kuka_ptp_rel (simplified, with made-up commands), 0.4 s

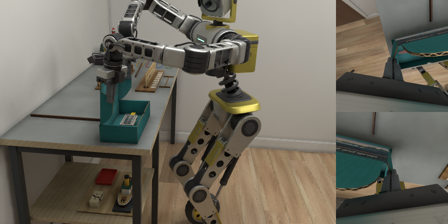R joints 123 21 -123 101 -60 69 62, 416 -77 963, -3 -1 -100, 5 -100 1, 2. L joints 92 40 -86 80 91 -90 -10, 537 215 962, 8 -6 -99, -76 -65 -2, 2. Torso joints 373. Base. Camera 711 1482 1405, -28 -89 -36, -96 29 3

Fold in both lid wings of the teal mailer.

R: PTP_REL {A1 6.88, A2 -8.19, A3 -5.38, A4 6.19, A5 -2.83, A6 -10.82, A7 34.54}
R: GRIP(0.0)
L: PTP_REL {A1 -2.38, A2 8.00, A3 1.12, A4 17.32, A5 -6.52, A6 7.56, A7 34.35}
L: GRIP(0.1)
SET_torso({t1 -1.6})
